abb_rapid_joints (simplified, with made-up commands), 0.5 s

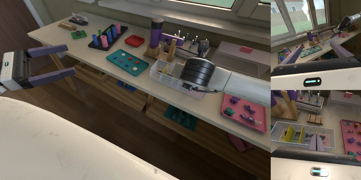R joints 81 17 -90 103 -144 92 93, 568 -33 53, 71 -8 -70, -12 -99 0, 2. L joints -26 24 66 123 119 -78 124, 339 391 179, 81 -59 -7, -59 -80 -6, 128. Torso joints 214. Base. Head 25 52. Camera 138 32 427, 56 27 -78, 43 -90 0
T_ROB_R: MoveAbsJ [81.3,16.5,-90.3,103.2,-144.1,92.0,93.0], v10, fine, tool0;
T_ROB_R: g_MoveTo 2.0;
T_ROB_L: MoveAbsJ [-26.2,23.5,66.4,123.3,118.5,-78.1,123.8], v10, fine, tool0;
T_ROB_L: g_MoveTo 128.0;
Set_torso [214.3];
Set_base [0.0,0.0,0.0];
Set_head [25.4,51.7];

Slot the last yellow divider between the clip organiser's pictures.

T_ROB_R: MoveAbsJ [81.2,16.5,-90.4,103.3,-144.1,92.0,93.1], v10, fine, tool0;
T_ROB_R: g_MoveTo 15.9;
Set_base [0.2,0.0,0.0];
